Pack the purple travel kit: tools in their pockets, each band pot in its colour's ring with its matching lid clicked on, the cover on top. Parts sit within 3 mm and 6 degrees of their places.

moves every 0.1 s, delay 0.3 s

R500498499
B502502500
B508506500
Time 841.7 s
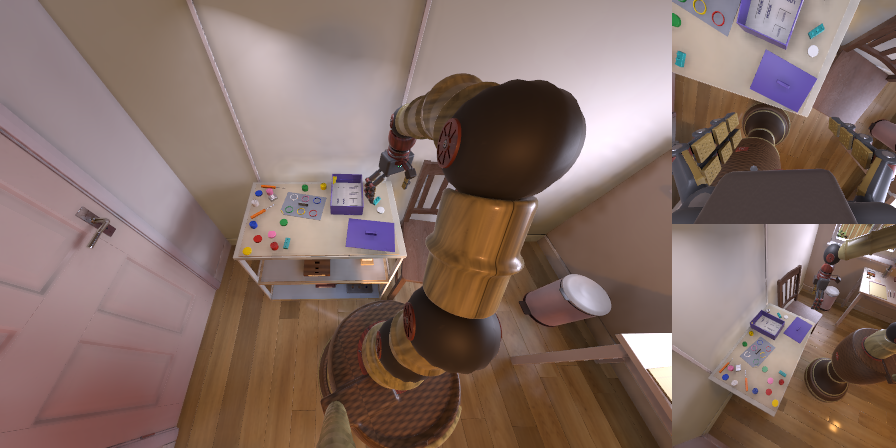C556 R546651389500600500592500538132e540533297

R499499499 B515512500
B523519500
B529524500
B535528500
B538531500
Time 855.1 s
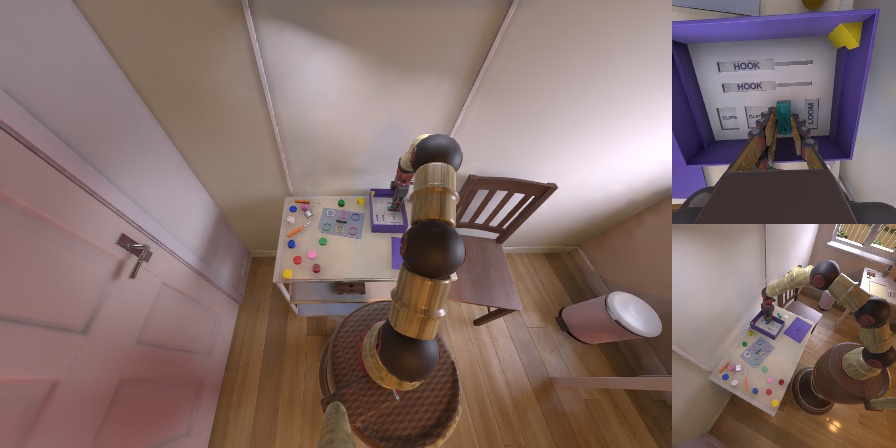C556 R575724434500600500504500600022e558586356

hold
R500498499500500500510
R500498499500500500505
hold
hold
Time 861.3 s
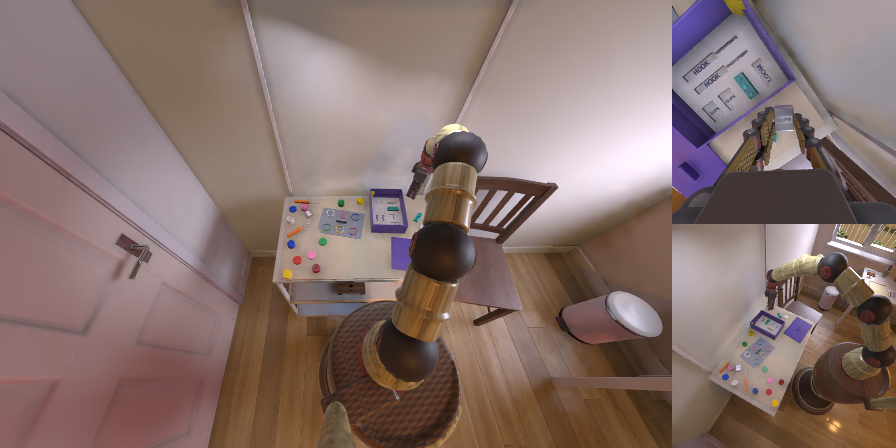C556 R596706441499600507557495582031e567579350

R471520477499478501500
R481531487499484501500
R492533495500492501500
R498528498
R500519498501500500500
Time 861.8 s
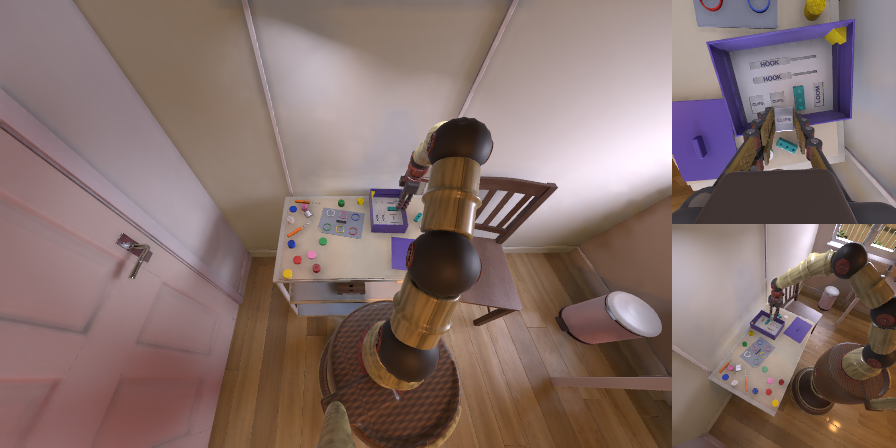C556 R578705423497600505514495599031e559568343

R499511498
R499504498
R499502498
hold
hold
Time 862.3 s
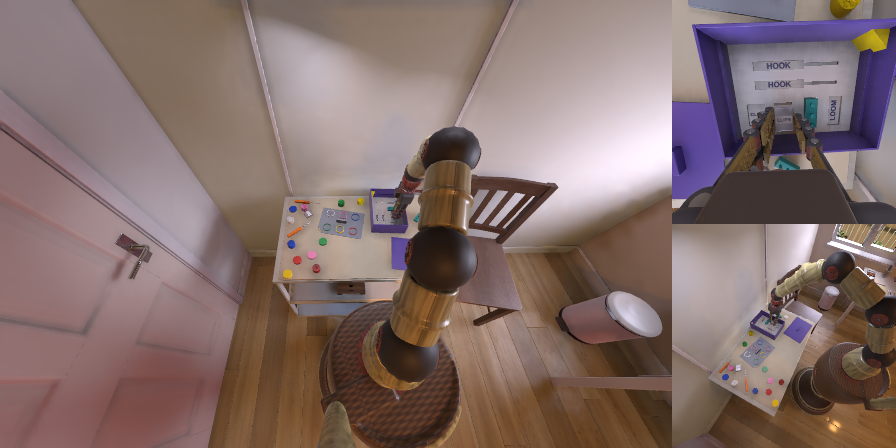C556 R575721421495600505504495600031e560576347

hold
hold
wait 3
R500500499498500498500
R500502499497500497500
R500503499
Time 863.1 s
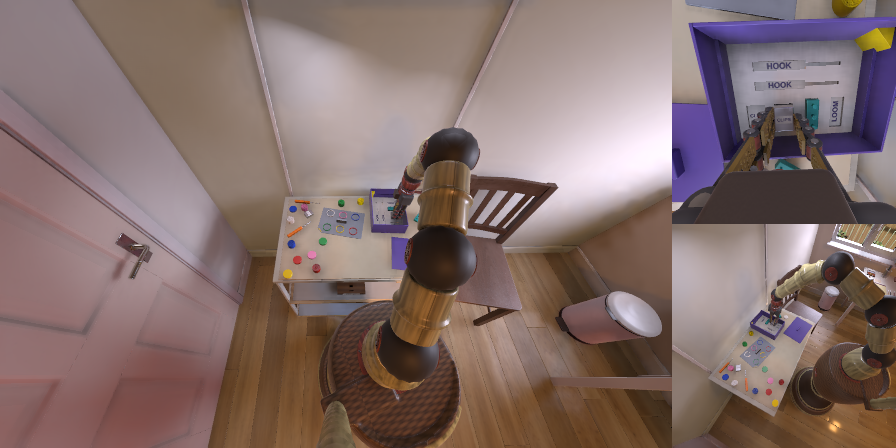C556 R575722421496600505504495600031e560576347

R499502499
hold
R498500499
R498500500
R498500500501500501500
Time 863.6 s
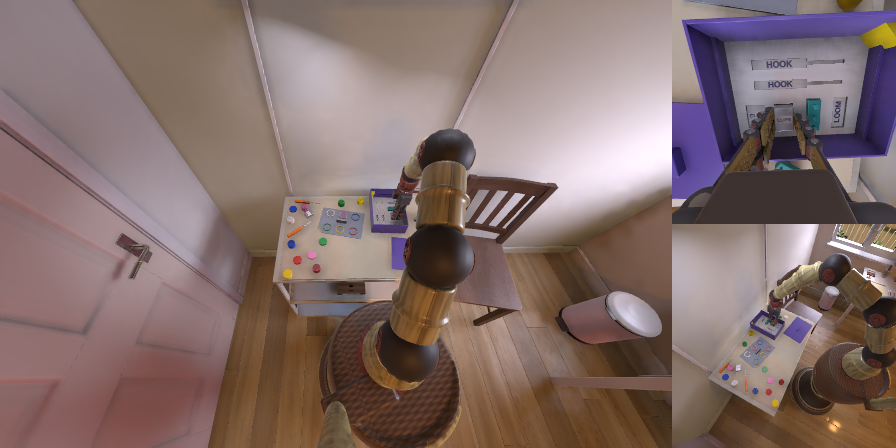C556 R575723421498600502504498600031e559578349

R499500499502500502500
R500500498503500502500
R501500497
R501500497
R500500499
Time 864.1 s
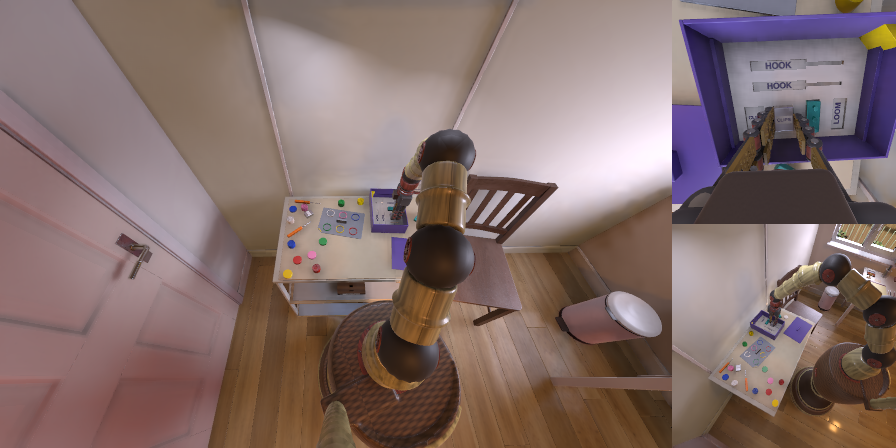C556 R574724421496600504504496600031e559578349

hold
hold
R500499499500500500510
R500499499500500500506
hold
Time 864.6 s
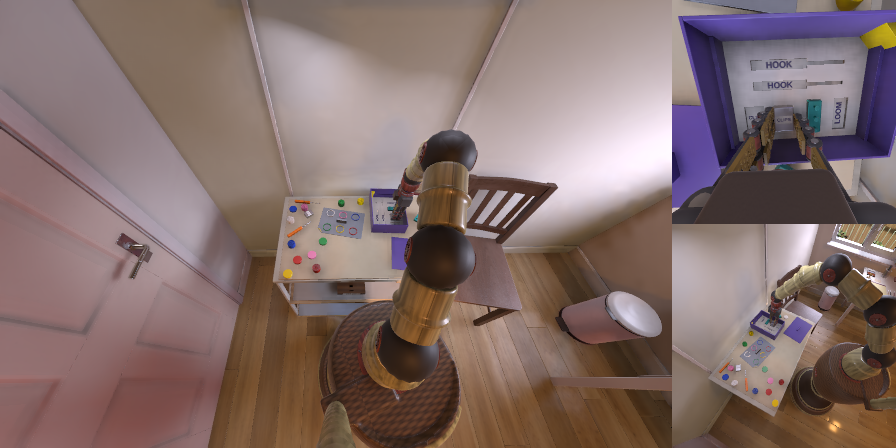C556 R575724421496600505504496600031e560578349

R499499498
hold
hold
hold
hold
R500493499
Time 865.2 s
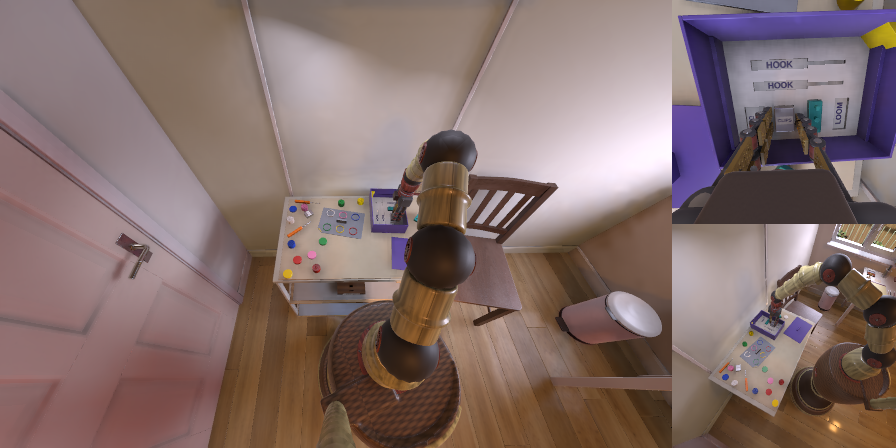C556 R575725421496600504504496600037e560579349

R500487499
R499477499
R497470498500502500485
R486466497500509499500
R474469494499517499500
R461477493499522500500
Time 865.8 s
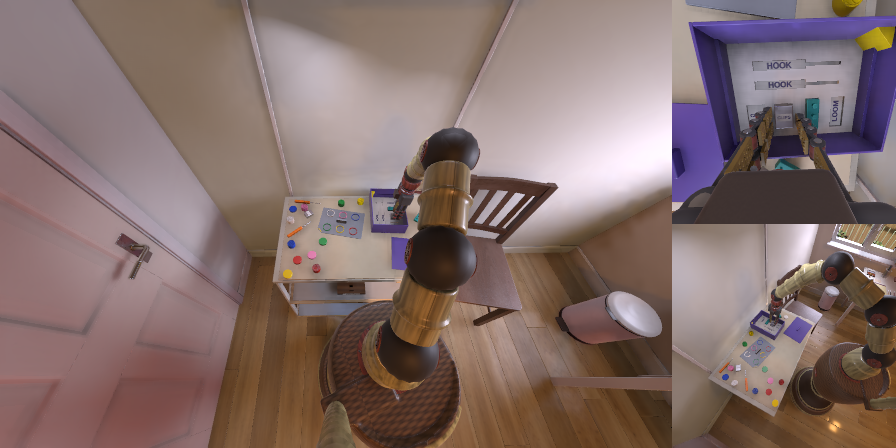C556 R575720420496600505504496600037e560575347

R454486492499525500500
R451494491499527500500
R450497491499528500500
R450499490499527501500
R450499490499527501500
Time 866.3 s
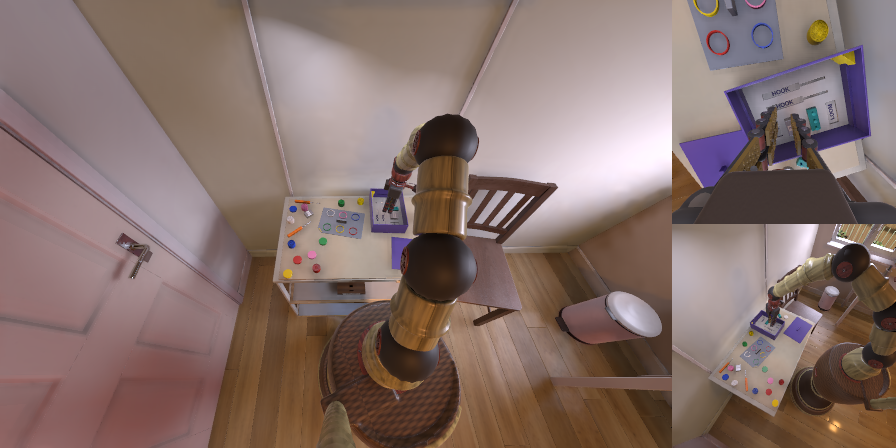C556 R560707418498600505534496594022e550565341

R450500490499528501500
R450500490500528500500
R450500490500527500500
R449499490499527501500
R450499491499527502500
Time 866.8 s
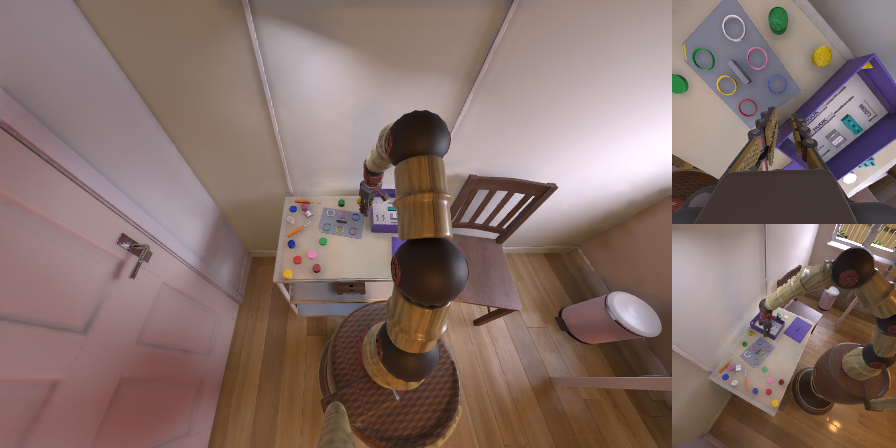C556 R533707414501600504576497565022e536563339

R450500491499527501500
R450500490500528501500
R450500491500528501500
R451499491500527502500
R451500491499527502500
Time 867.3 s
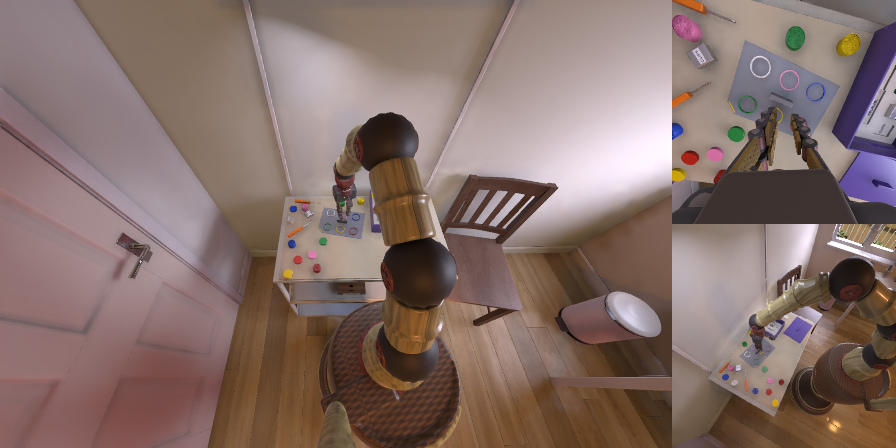C556 R507708409502600502598498521022e522563337

R451500491500528502500
R451500491500528502500
R451501490500527502500
R452502491500527502500
R457507492500525501500
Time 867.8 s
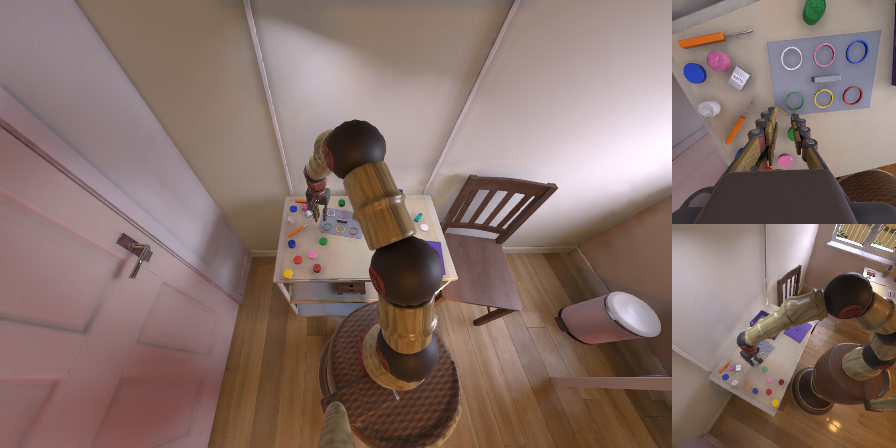C556 R480709405502600501596499470022e508566336

R463510494500522501500
R474516494500517502500
R484519496500512502500
R494517498500506501500
R499511499500502501500
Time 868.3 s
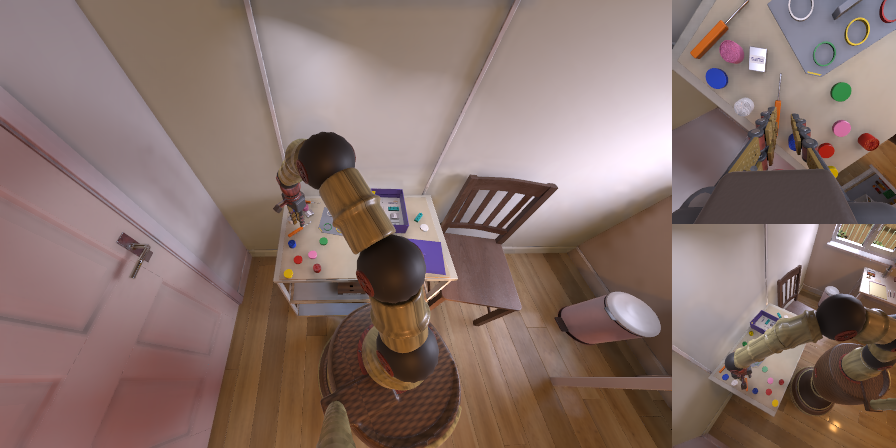C556 R456712401501600500572499431022e496571335

R501505500
R502502499
hold
hold
R501498500
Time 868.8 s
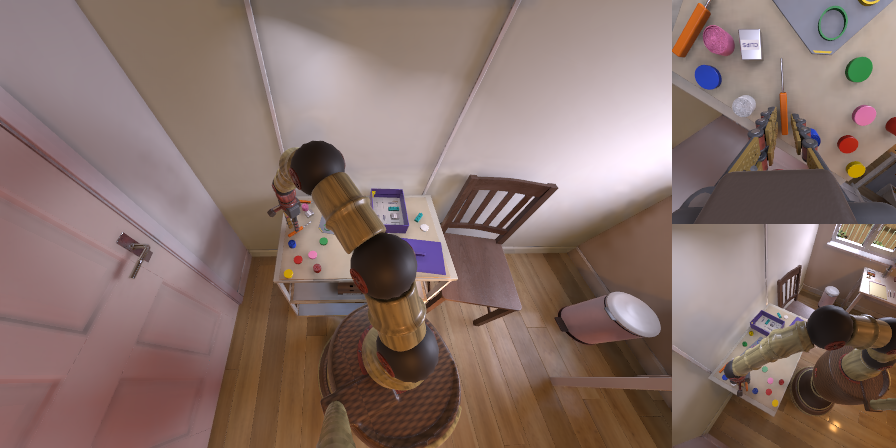C556 R452720400500600500563500423022e492577337

hold
hold
hold
R502498500
R503498500
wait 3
R501503500
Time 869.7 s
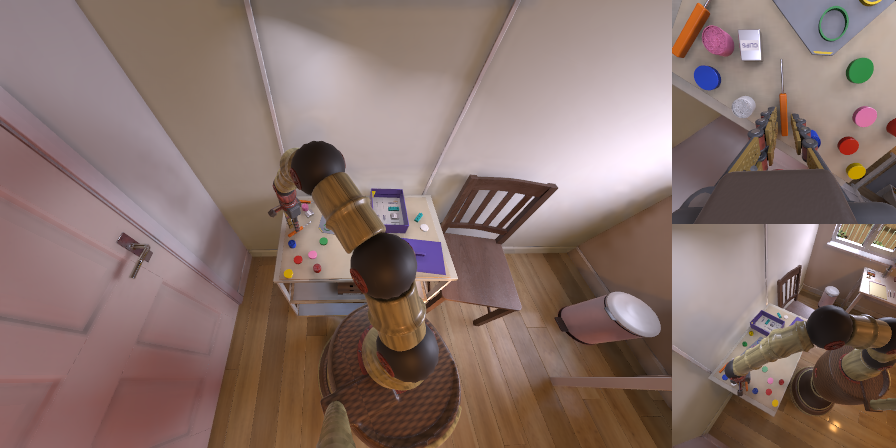C556 R452721400499600500564500423022e493577338

R501507500
R501511499
R501511500501500500487
R501509499
R501505499
R501501499
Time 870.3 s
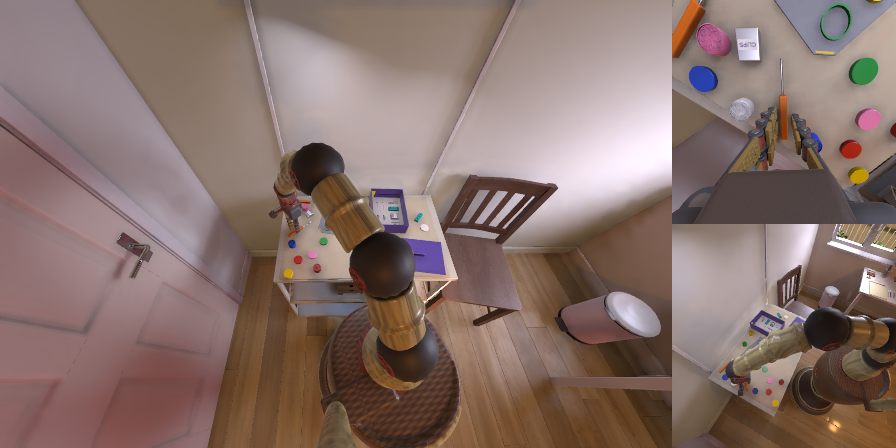C556 R452724400499600500564500423022e492579339

hold
hold
hold
R501499499500500500496
hold
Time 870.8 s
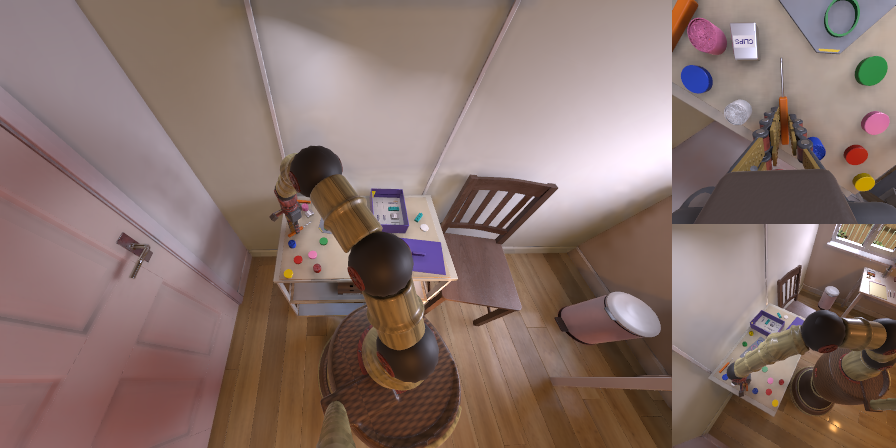C556 R452727400500600501564501423013e491581340

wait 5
R501495500
R503491500
R508484502500498500500
R516481503500496500500
R529481506500493500500
R540485507499491500500
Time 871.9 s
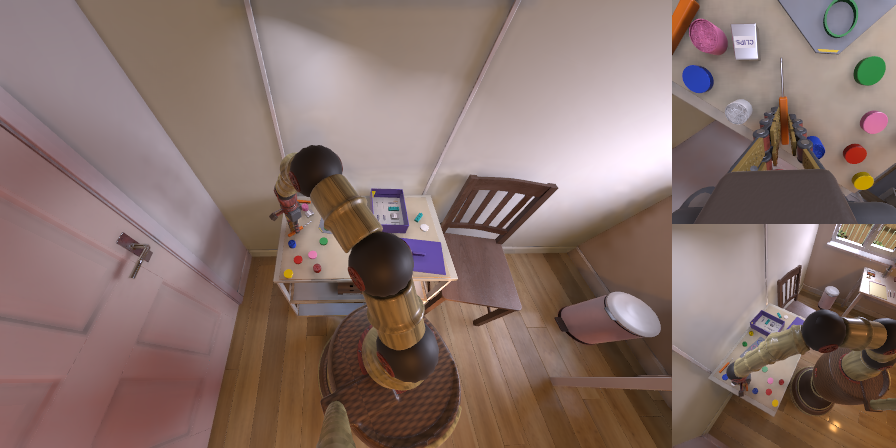C556 R452726400500600500564500423012e492580339

R547487509499490500500
R551489510500489500500
R552489511501488500500
R552490511500488499500
R552490511500488499500
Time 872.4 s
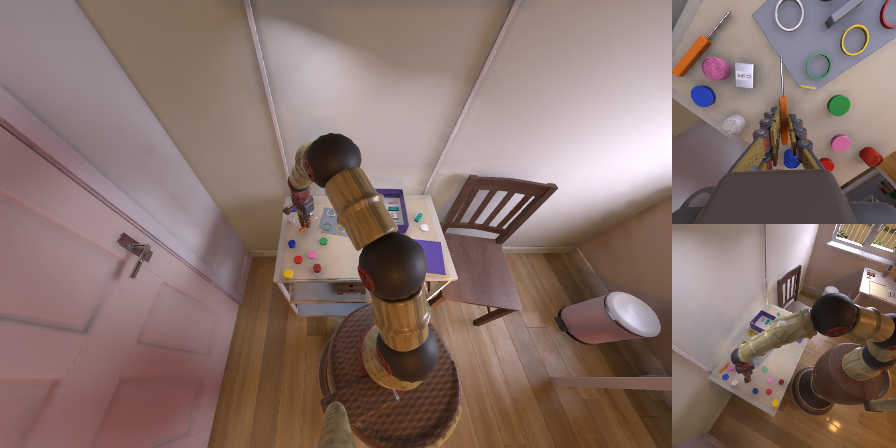C556 R468718404499600500573500432012e502573339

R552490511500488499500
R552489511500488499500
R552490511500488499500
R552491510500488500500
R552490510500488500500
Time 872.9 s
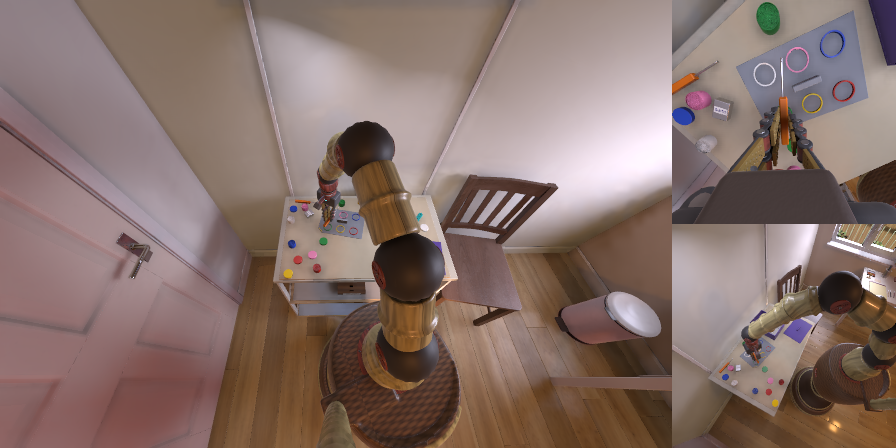C556 R495714409499600500587501450012e517568340

R552489510501489499500
R552489511501489499500
R551490511500488499500
R551491510500488499500
R551494510500488499500
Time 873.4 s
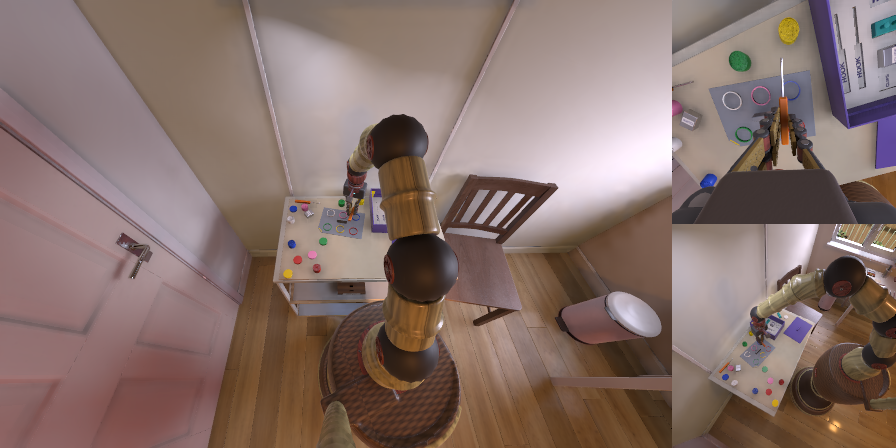C556 R522709415499600500595501470012e531566341

R548500509500489499500
R534515507501492499500
R518528503501495499500
R505532500
R500527499
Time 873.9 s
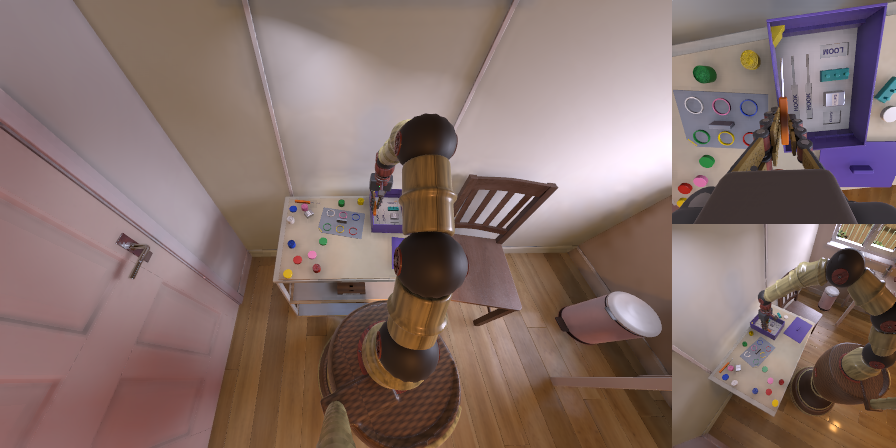C556 R549706421499600500600501491012e544567344

R499519498
R499511498
R499505499
R499501499
hold
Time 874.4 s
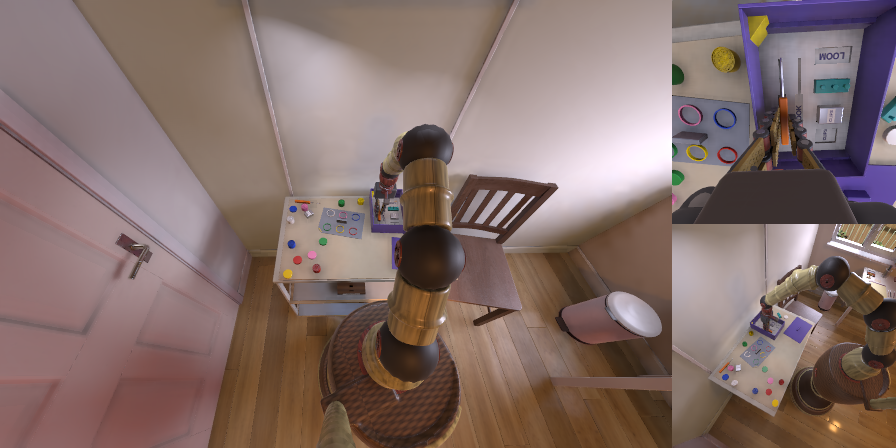C556 R554720422500600500600500496012e547576349

hold
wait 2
R499498498
R498498498
hold
hold
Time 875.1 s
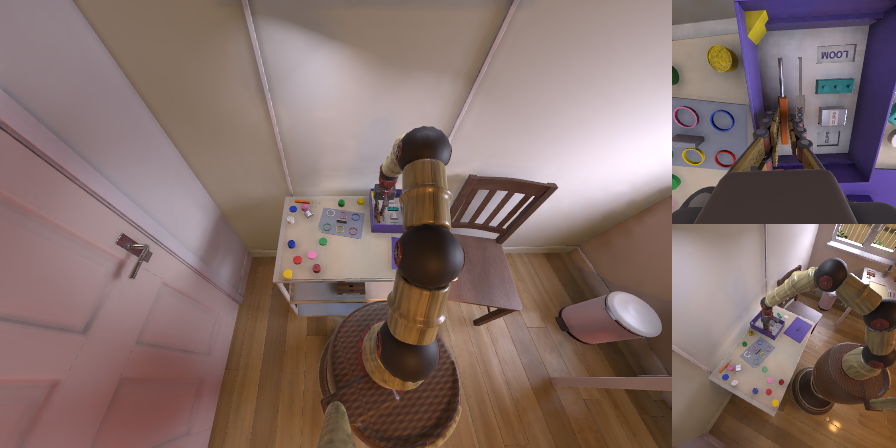C556 R554723422500600500600500496012e547577350

hold
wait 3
R500501498499500503500
R500503498499500505500
R500503498
R499501498
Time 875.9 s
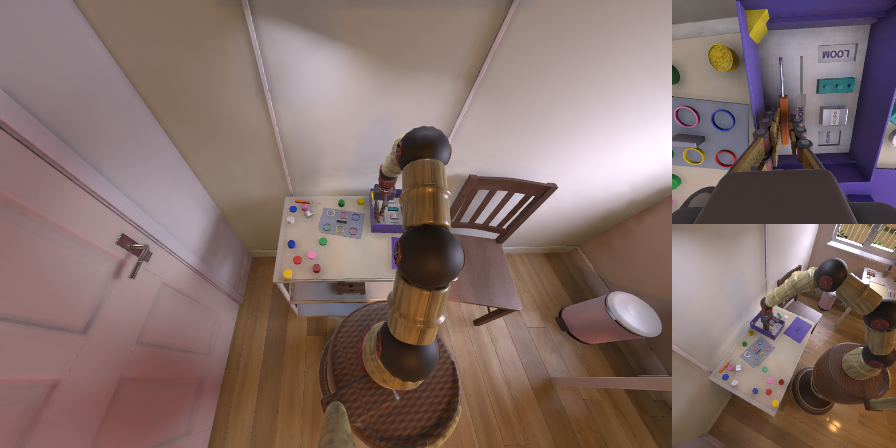C556 R554723422499600500600501496012e547577350

R500500499
hold
R501499500
R501500501501500498500
R500500500501500497500
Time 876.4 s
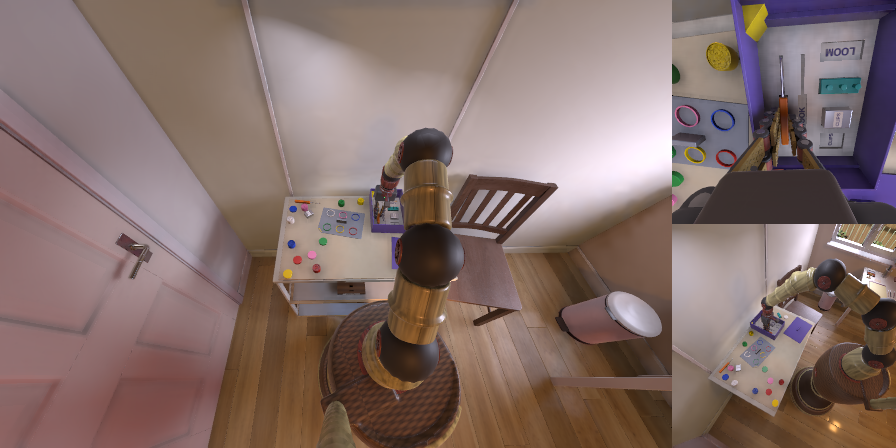C556 R554725422495600499600505496012e549579351

R499500499501500497500
R498500498501500498500
R498500498
hold
hold
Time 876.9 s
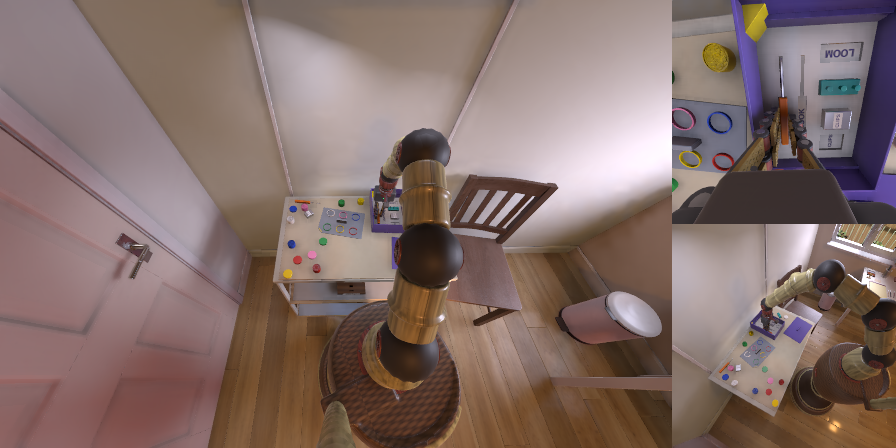C556 R554726422499600500600501496012e548579351

R500499498500500500510
R500499498500500500505
hold
hold
hold
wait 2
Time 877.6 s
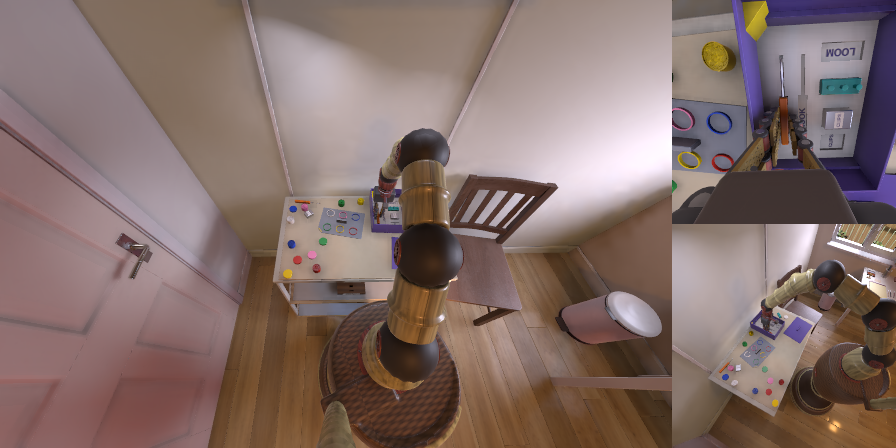C556 R554726422499600500600501496016e547579351

hold
R499498499
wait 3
R500493499
R500488499
R501479499500501500500
R503474498500502500514
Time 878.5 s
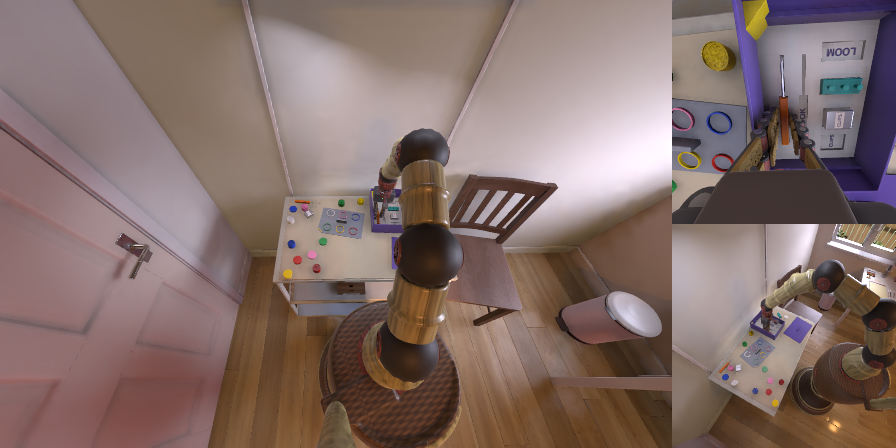C556 R554726422499600500600501496018e547579351

R512469499500505500500
R523471498500509500500
R534476499500513500500
R541482498499514500500
R544487498500515500500
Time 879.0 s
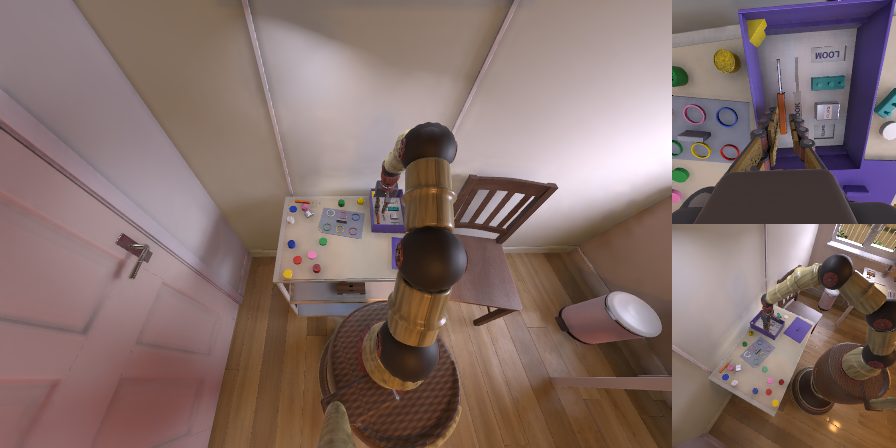C556 R556716422499600500600501492018e548573347

R544491498500515499500
R544494498500515499500
R545495498500515499500
R545498497500515500500
R544502498500514500500
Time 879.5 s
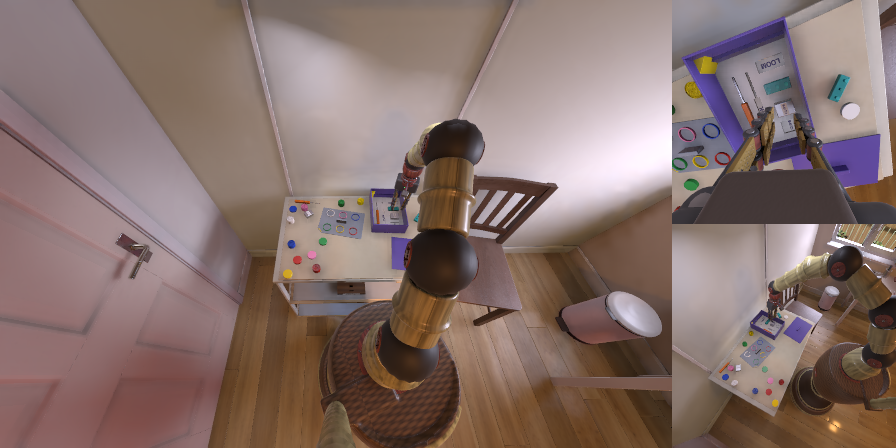C556 R575708421498600501595502470032e558570344

R539510497500513499500
R531517498500511499500
R518521498500508499500
R508521499500505499500
R502516499
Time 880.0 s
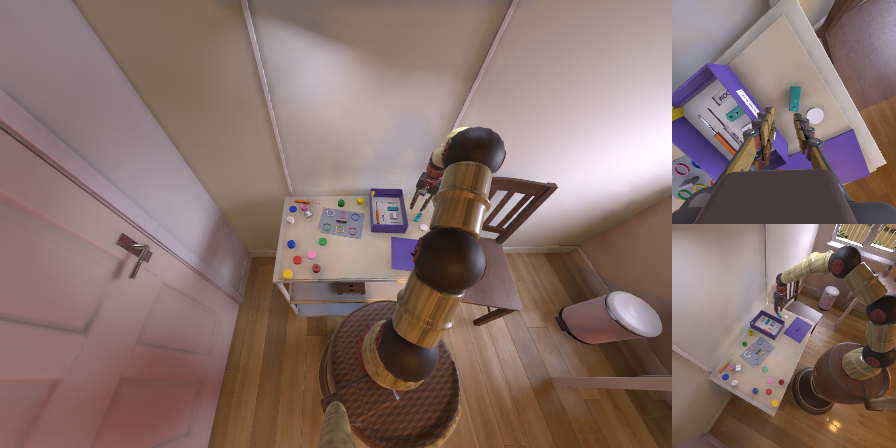C556 R600709421499600500582501443032e570575344

R500510498
R499504498
R499501498
hold
hold
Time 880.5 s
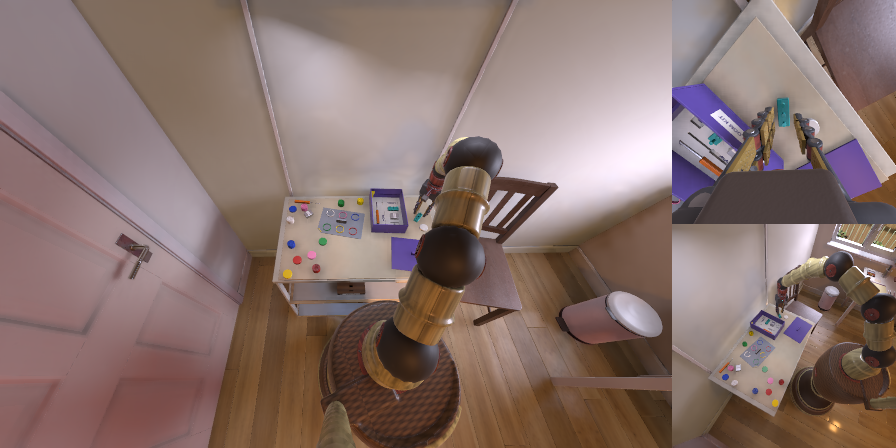C556 R605719421499600500577501436032e574582347

hold
R499503499
R499507499
R499512499
R500512499501500500486
R500510499
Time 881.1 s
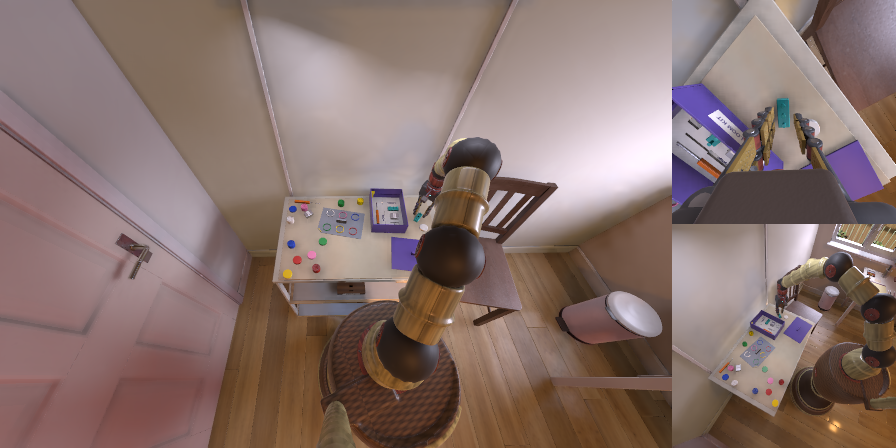C556 R605721421499600500577501437032e574582348

R500505499
hold
R499499499
hold
hold
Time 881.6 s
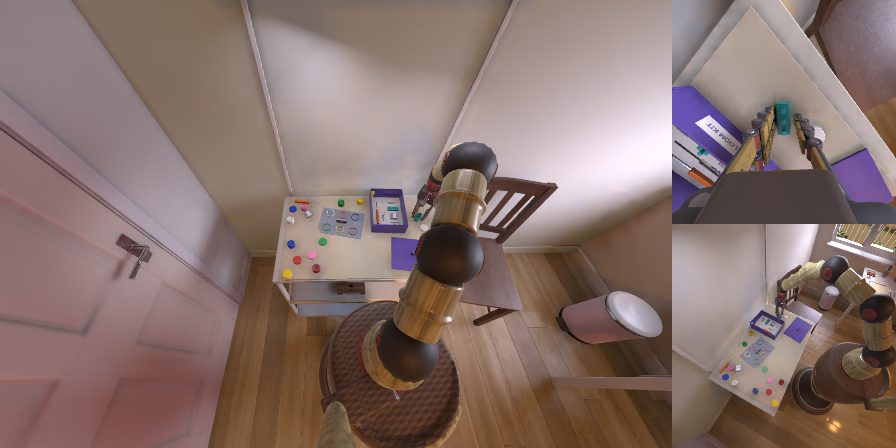C556 R605727421499600501577501437032e575586349

R500498499
hold
hold
R500495499
R500490499
R499482499
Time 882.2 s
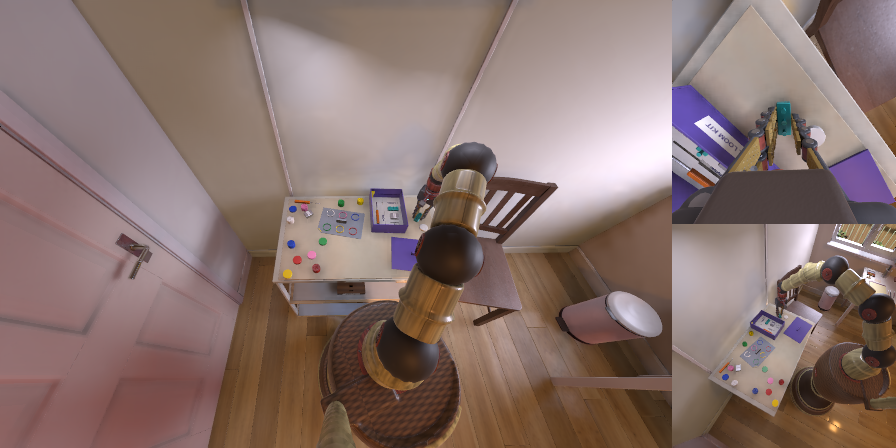C556 R605727421499600501577501437022e575586349

R499474499500501500500
R496466501499504500500
R492462505499509500500
R483465513500517500500
R474472519500522500500
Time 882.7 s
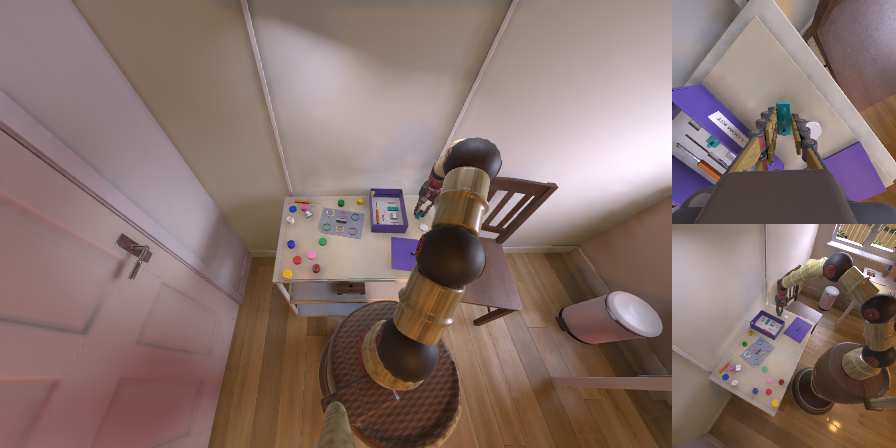C556 R605719421500600501577501436022e574582347

R469480523500525500500
R467487525500526501500
R467492525500526501500
R467495525501526501500
R467503524501526500500
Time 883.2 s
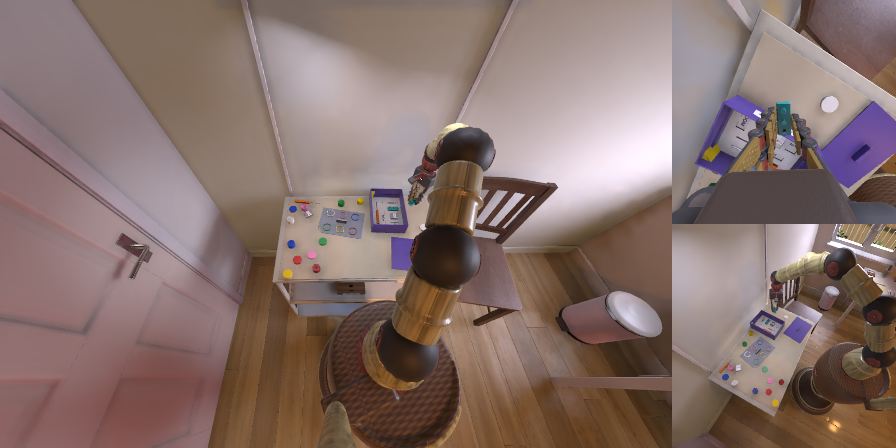C556 R594705430500600500549500413022e567576347

R470510522501524500500
R478521516501519500500
R487530509501514501500
R495531502501507501500
R499525499501502500500
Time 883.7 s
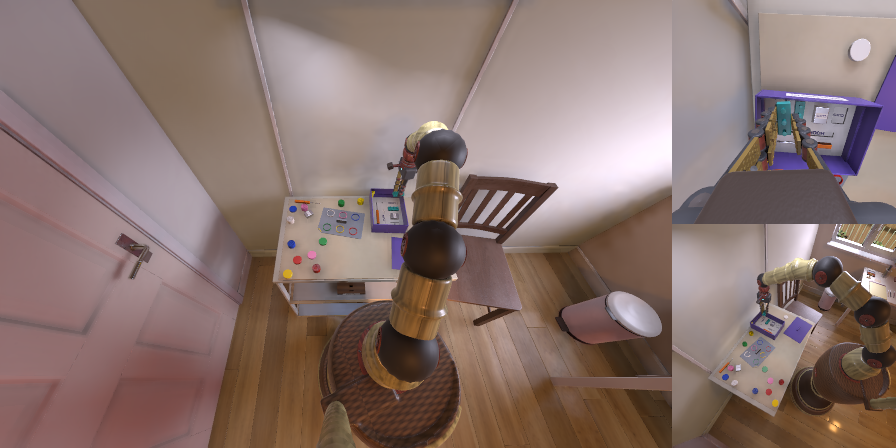C556 R578707444500600500505500400022e559582355

R499516498
R499510498
R499504499
R500501499
R500499499
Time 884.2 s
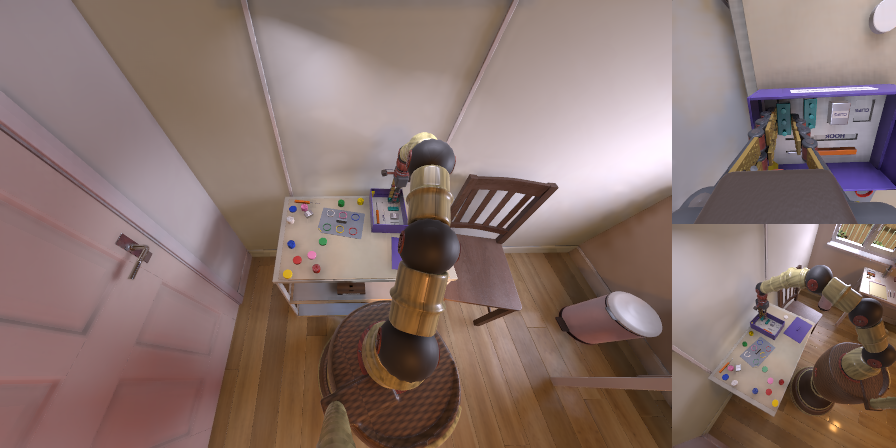C556 R575721445499600501496501400022e558591359

hold
hold
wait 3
R500500498502500499500
R500502499504500498500
R499502499
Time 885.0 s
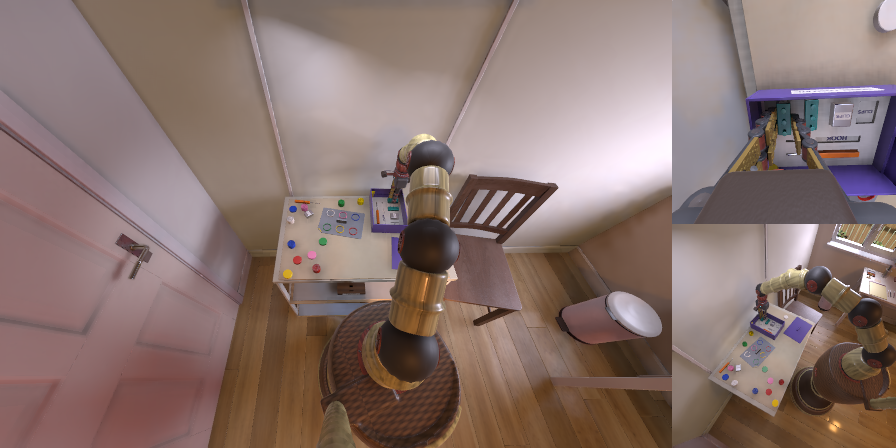C556 R575722445500600501496501400022e558593360

R499501498
R499501498
R499500498
R498499498
R498498497499500501500
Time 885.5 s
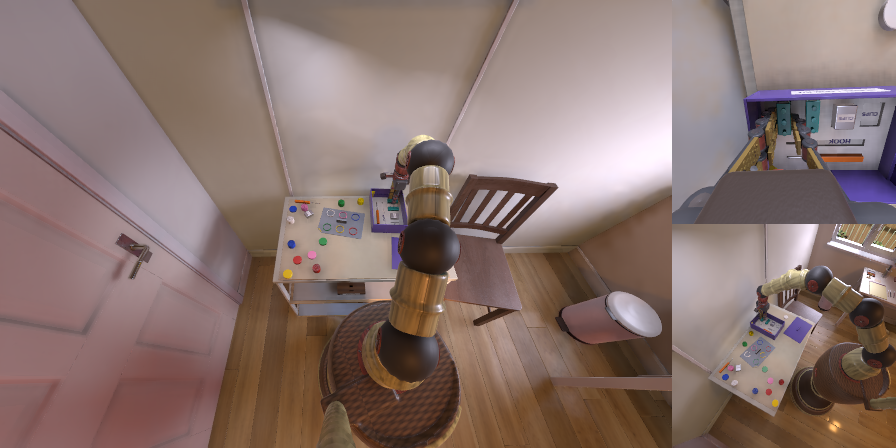C556 R575724445501600505496505400022e558592359

R499499498498500501500
R500500499497500501500
R501501500
R501501500
hold
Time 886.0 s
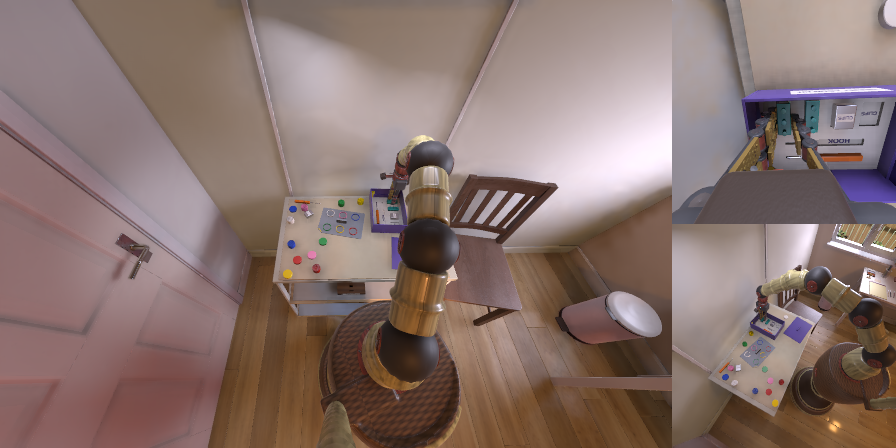C556 R575725445500600503496503400022e558593360

hold
R499498499500500500510
R500498499500500500505
hold
hold
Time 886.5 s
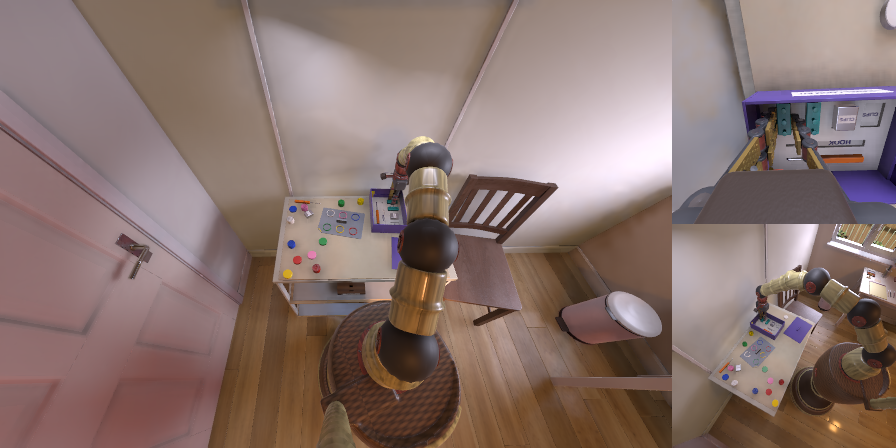C556 R575726445500600501496501400022e558595361

hold
hold
hold
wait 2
R499498498
hold
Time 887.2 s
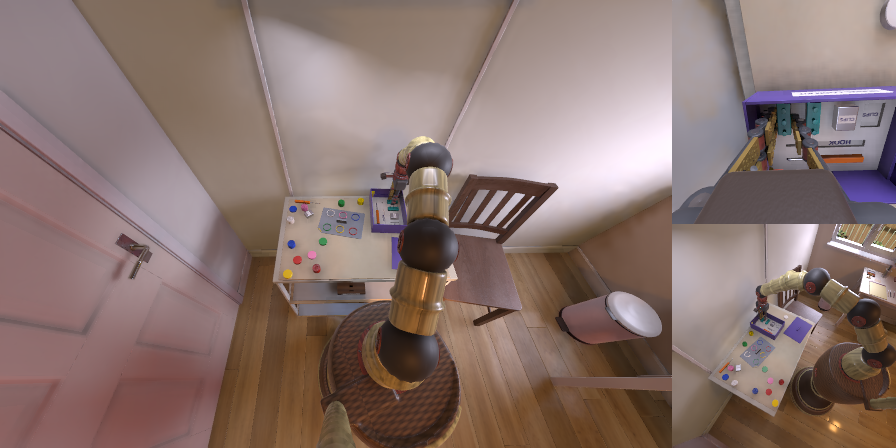C556 R576726445500600501496501400023e558595361

R499498499
hold
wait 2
R499493498
R499487498
R500477499
